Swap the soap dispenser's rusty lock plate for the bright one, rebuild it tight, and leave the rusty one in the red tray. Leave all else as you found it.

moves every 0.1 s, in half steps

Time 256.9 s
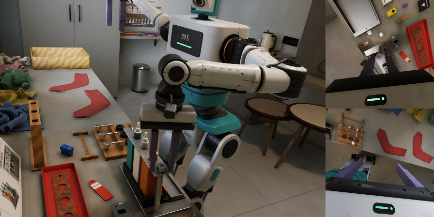C524 R449546568500600500447500585128e458509636 L508609399501600500401500488037e580545417

L500500500502390502500e500496500
L500500500500390500500
L500500500500390500500
L500500500500390500500
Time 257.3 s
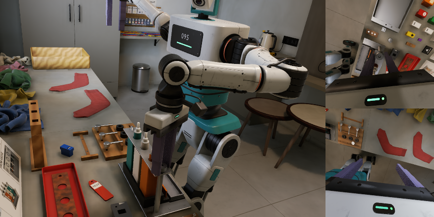C524 R449546568500600500447500585128e458508636 L508609399500600500452500412037e581545417

L500500500500390500500
Re500500498 L500500500500390500500e502494500
L500500500500390502500
L500498500500390502500
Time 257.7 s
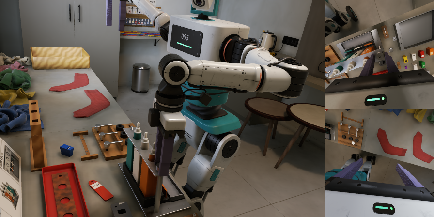C524 R449546568500600500447500585128e458508636 L508609399500600500524500403037e581544417

L500500500502390500500
L500500500502390500500
L500500500500390500500
L500500500500390500500
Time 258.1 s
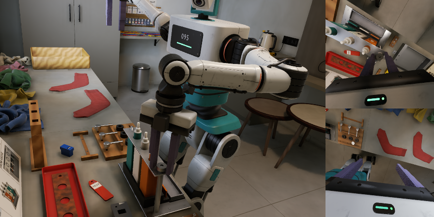C524 R449546568500600500447500585128e458508636 L508609399500600500593500463037e581545417

L500500500500390500500e502492502
L500500500500390500500
L500498500500390500500
L502500500500390500500
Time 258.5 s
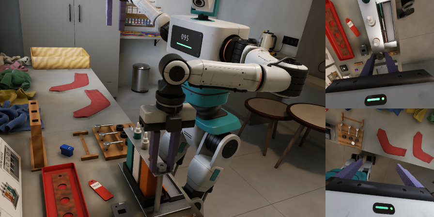C524 R449546568500600500447500585128e458509636 L508609399500600500589500545037e581544417

L500500500500390500500
L500500500502390500500
L500500500502414500500
L500500500500460500500
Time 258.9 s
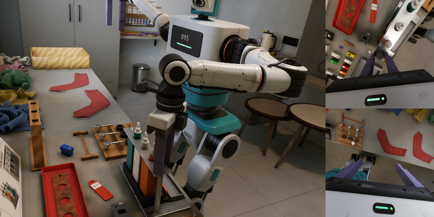C524 R449546568500600500447500585128e458509636 L508609399500600500540500592037e581545417

L500500500
L500500500500500500500
hold
L500500500500500500463
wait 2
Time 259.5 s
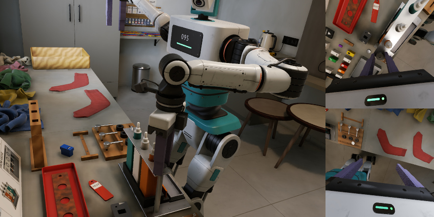C524 R449546568500600500447500585128e458509636 L508609399500600500538500592033e581545417

hold
hold
hold
L500500500500526500500
L500500500500570500500
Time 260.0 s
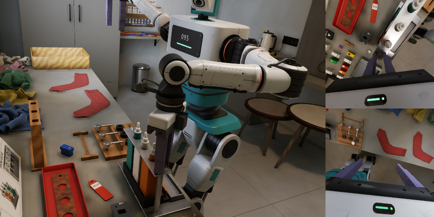C524 R449546568500600500447500585128e458509636 L508609399500600500546500589025e581545417

L500500500500600500500e500496500
L500500500500608500500
L500500500498610500500
L500500500498610500500
